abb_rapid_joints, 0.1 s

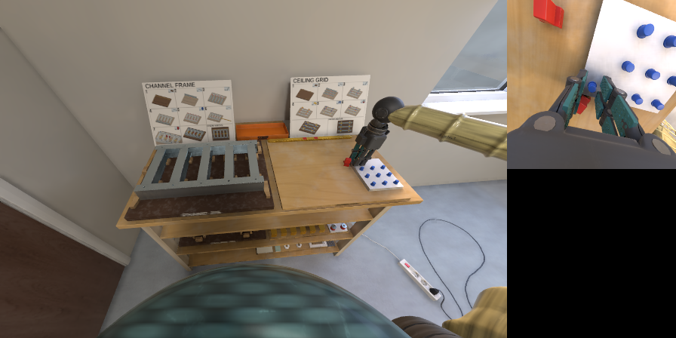R joints 114 70 64 107 96 85 -61, 681 -461 47, 0 0 -100, -100 -9 0, 25. Torso joints 554. Base. Head 0 46. Camera 131 -1 553, 70 0 -72, 0 -100 0
MoveAbsJ [113.7,70.3,64.2,106.7,96.5,84.6,-60.9], vmax, fine, tool0;
g_MoveTo 25.2;
Set_torso [553.6];
Set_base [0.0,0.0,0.0];
Set_head [0.0,45.8];

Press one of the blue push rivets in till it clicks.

MoveAbsJ [113.7,70.4,64.2,106.9,96.4,84.6,-60.8], vmax, fine, tool0;
